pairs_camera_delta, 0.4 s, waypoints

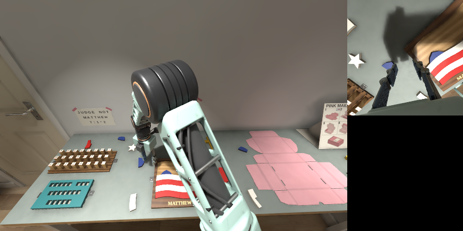R -137 245 716, 2 80 60, 90 25 -36, 52. Base. Camera 1491, 0 -80 -60

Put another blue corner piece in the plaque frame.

position x=-48 y=-13 z=+20 rotation rx=-0.2 ry=-25.0 rz=-18.6 | base forward=+0 left=+0 turn_left=+0.0
